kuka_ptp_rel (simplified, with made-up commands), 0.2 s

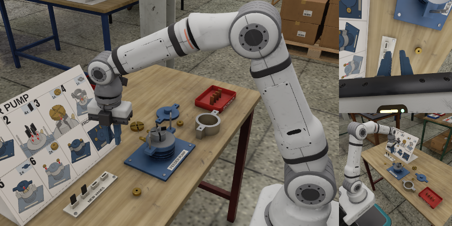R joints -9 21 95 0 63 87, 582 86 146, 0 0 -100, -97 -22 0, 16. Torso joints 414. Camera 113 694 725, 36 -76 -55, -90 -44 0

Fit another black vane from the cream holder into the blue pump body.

PTP_REL {A1 -4.72, A2 4.40, A3 -4.53, A4 -0.37, A5 0.34, A6 11.44}
